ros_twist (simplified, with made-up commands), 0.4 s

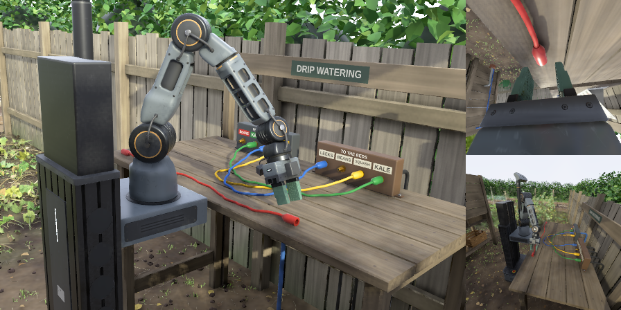R 291 -317 69, 1 -41 -91, 100 2 0, 41. Base. Camera -594 -1067 484, 65 72 -25, 75 -66 4

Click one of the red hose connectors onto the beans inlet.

twist: {linear: {x: -0.004, y: -0.002, z: -0.004}, angular: {x: -0.01, y: -0.01, z: -0.02}}
gripper: {position: 0.041}
cmd_vel: {linear: {x: 0.000, y: 0.000}, angular: {z: 0.000}}
